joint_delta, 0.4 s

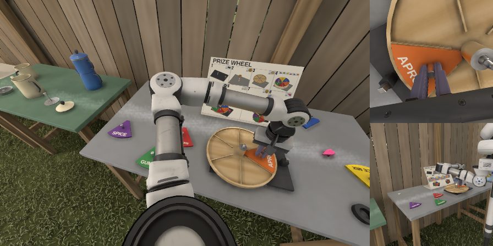R joints -8 103 90 118 79 84 -79, 509 -334 60, 0 0 -100, 49 87 0, 13. Torso joints 578. Base. Camera 249 -7 549, 68 -6 -73, -9 -100 0

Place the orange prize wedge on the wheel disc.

R500500500500500500500519 B500500500
